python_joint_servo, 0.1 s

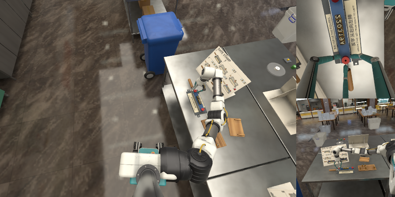R joints 51 36 -27 48 -138 92 107, 647 -426 900, 0 0 -100, 42 91 0, 37, tips 0 -25 200, 22 13 199, -22 12 199. Torso joints 495. Base. Camera 39 -7 1998, 42 2 -91, 4 -100 -1
arm.servo_j([0.885, 0.631, -0.463, 0.831, -2.401, 1.610, 1.868])
arm.gripper.move(0.037)
arm.move_thumb(0.000, -0.025, 0.200)
arm.move_index(0.022, 0.013, 0.199)
arm.move_middle(-0.022, 0.012, 0.199)
torso.move(0.495)
base.move(0.000, 0.000, 0.000)

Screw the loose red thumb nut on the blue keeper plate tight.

arm.servo_j([0.904, 0.650, -0.530, 0.824, -2.344, 1.588, 1.168])
